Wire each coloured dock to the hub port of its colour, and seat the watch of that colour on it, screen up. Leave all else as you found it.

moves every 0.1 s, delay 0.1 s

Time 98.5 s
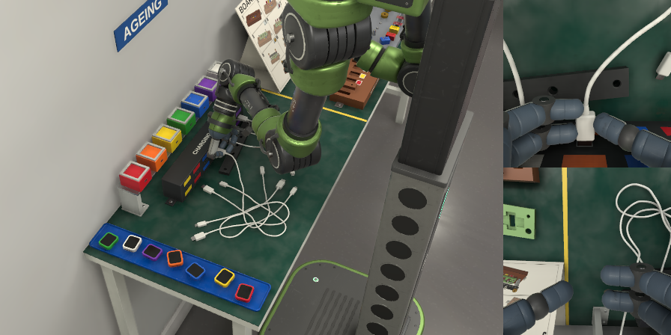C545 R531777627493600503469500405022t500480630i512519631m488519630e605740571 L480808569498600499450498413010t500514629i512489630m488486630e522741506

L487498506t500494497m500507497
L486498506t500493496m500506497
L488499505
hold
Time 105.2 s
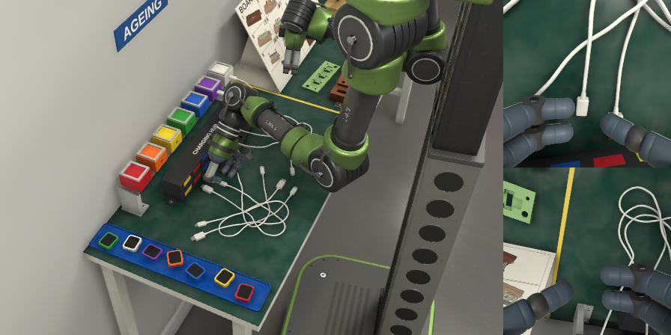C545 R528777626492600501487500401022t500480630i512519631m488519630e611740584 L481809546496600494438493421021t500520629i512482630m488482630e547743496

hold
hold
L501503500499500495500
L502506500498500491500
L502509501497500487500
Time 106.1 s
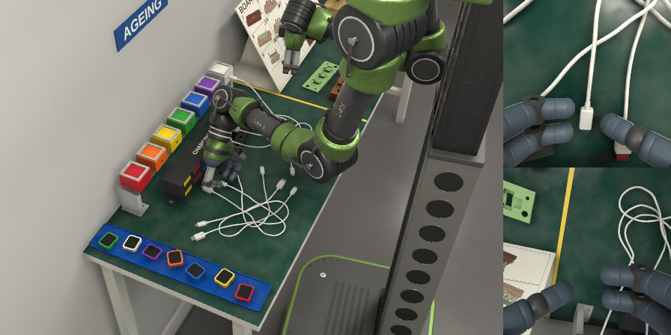C545 R528777626492600501487500401022t500480630i512519631m488519630e611740584 L481814547512599490439500421021t500520629i512482630m488482630e541741502

L502508499
L501504499
hold
Lm500499501
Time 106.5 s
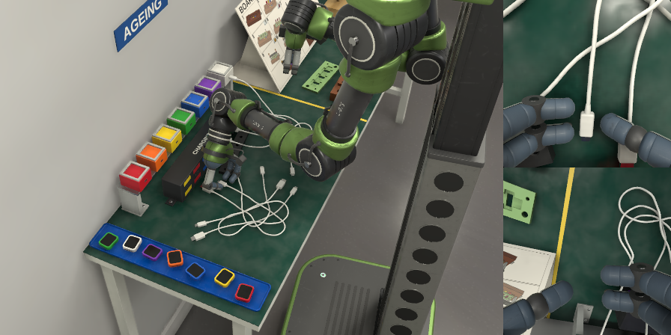C545 R528777626492600501487500401022t500480630i512519631m488519630e611740584 L482816547513599490439500421021t500520629i512482630m488483629e540741502

Lt500496500i500504500m500502501
Lt500495500m500503501
Lt500495500i500505500
Lt500495500i500505500m500504501
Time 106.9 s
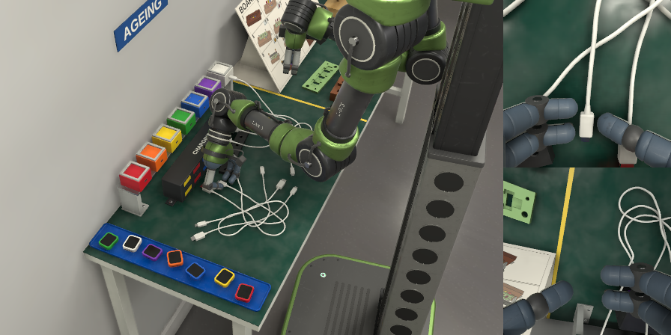C545 R528777626492600501487500401022t500480630i512519631m488519630e611740584 L482816547513599491438501421014t500516629i512485630m488484630e540741502

Lt500495500i500505500
Lt500495500i500505500m500504500
Lt500495500i500505500m500505500
Lt500495500i500505500
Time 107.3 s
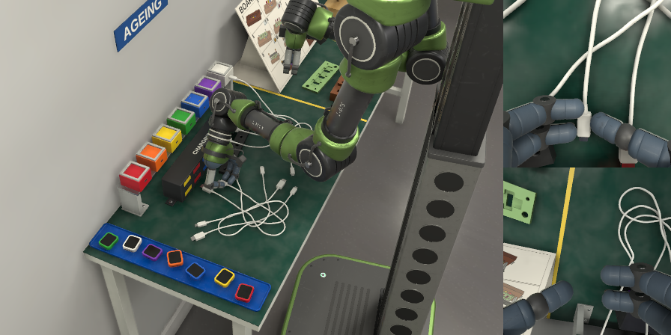C545 R528777626492600501487500401022t500480630i512519631m488519630e611740584 L482816547513599491438501421006t500510630i512490631m488485631e540741502

Lt500501500i500499500
Lt500499499i500501499m500501499
Lt500496497i500503498m500503498
Li500504498
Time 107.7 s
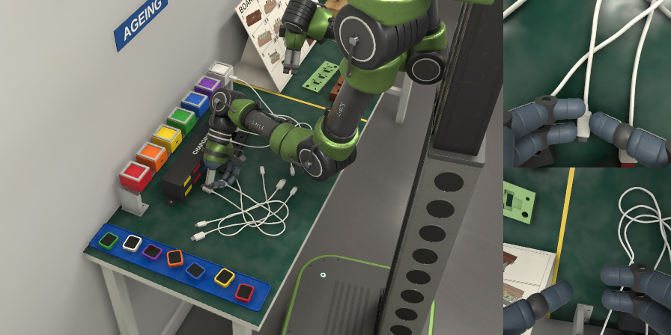C545 R528777626492600501487500401022t500480630i512519631m488519630e611740584 L482816547513599491438501421004t500509629i512490631m488485630e540741502

Lm500504499
hold
hold
L501497499
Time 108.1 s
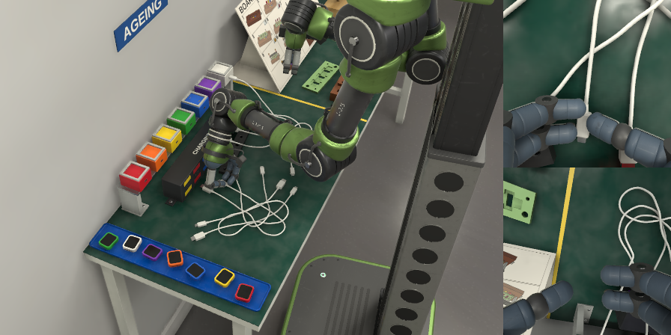C545 R528777626492600501487500401022t500480630i512519631m488519630e611740584 L482816547513599491438501421003t500508629i512491630m488485630e540741502

L501491499
L501479500
L501467500500499500500m500501499
L501452500501498499500t500500501i500500501m500501500
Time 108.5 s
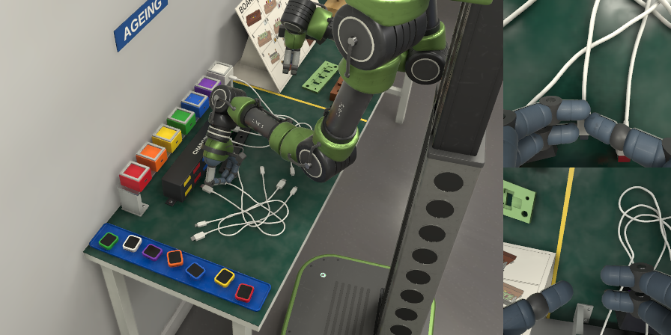C545 R528777626492600501487500401022t500480630i512519631m488519630e611740584 L482809547513599490439500421000t500507628i512494629m488487630e541741502

L501441502503496499500
L500438515507497501500
L499443532510498503500t500499500m500501500
L497458551512498503500t500498499i500501499m500502499
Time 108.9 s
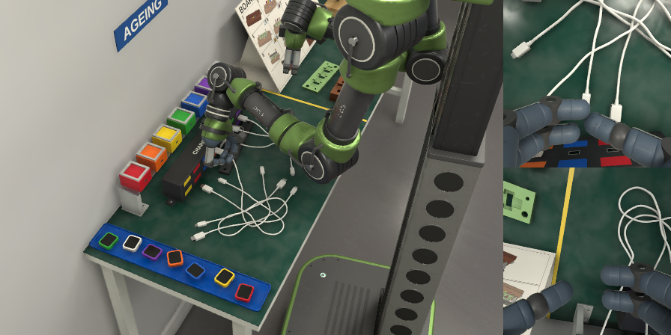C545 R528777626492600501487500401022t500480630i512519631m488519630e611740584 L481789553511599499441506419000t500506629i512494630m488488630e541741502

L496473565512497502500
L495484573511495500500t500498499i500502499
L495489575510493498500m500501500
L493496570506491495500m500501500
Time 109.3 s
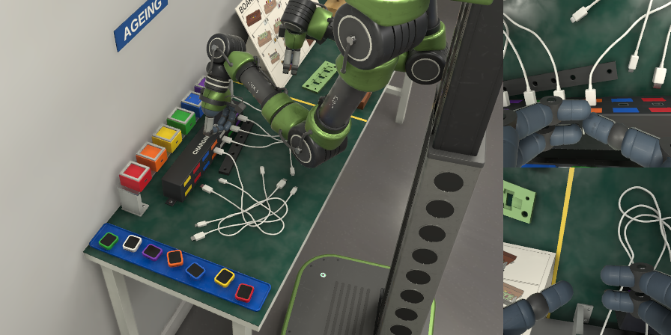C545 R528777626492600501487500401022t500480630i512519631m488519630e611740584 L479784578511599511446516417000t500505628i512495629m488489629e534737514

L491504561501489493500m500501500
L488515544496490492500t500499499m500501500
L488522528494491492500
L491519512
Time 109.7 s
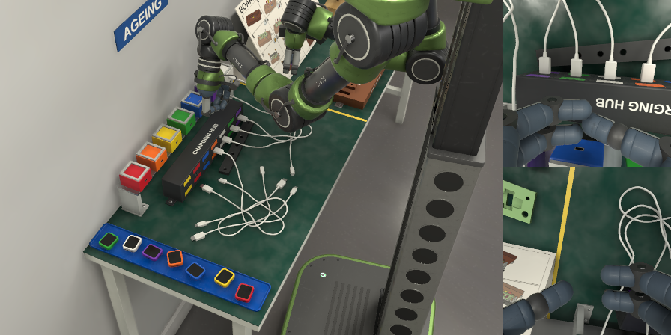C545 R528777626492600501487500401022t500480630i512519631m488519630e611740584 L476788592518598510456517412000t500505628i512495629m488490629e523726531

L496511503498497497500t500499500
hold
hold
Li500502500
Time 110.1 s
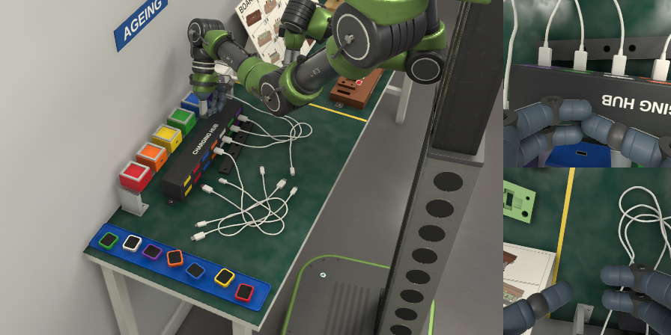C545 R528777626492600501487500401022t500480630i512519631m488519630e611739584 L475791593520598508459516410000t500504628i512495629m488490629e521723534

Lm500501500
hold
L501489493502502503500t500503502i500497502m500497502
L502474484506506508500t500517507i500483506m500485506
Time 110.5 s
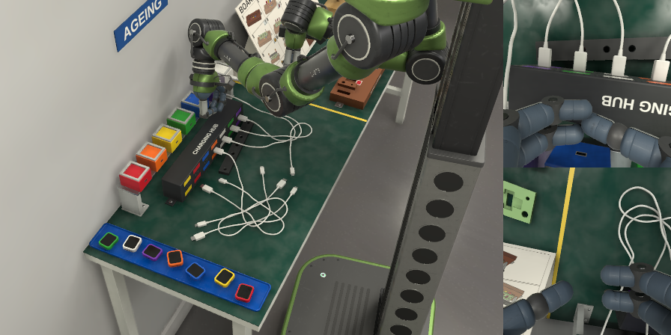C545 R528777626492600501487500401022t500480630i512519631m488519630e611740584 L475790593520598509459516410000t500505628i512495630m488490630e521723533

L505473464505507512500t500529509i500474508m500474509
L508482442502507513500t500531507i500471507m500475507
L509496426497505511500i500479504
L508504418494503509500i500488501
